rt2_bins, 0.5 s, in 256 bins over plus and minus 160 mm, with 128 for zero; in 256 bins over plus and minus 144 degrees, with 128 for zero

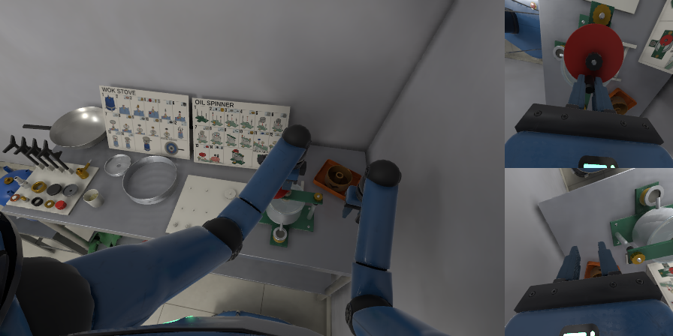R 492 -242 226, 0 0 -100, 10 100 0, 35. L 562 -24 242, 0 0 -100, 100 2 1, 18. Base. Camera 101 12 951, 58 10 -81, 17 -98 0

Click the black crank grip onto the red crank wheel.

0 128 128 128 128 128 128 159 127 127 132 128 128 128 255 128 128 128
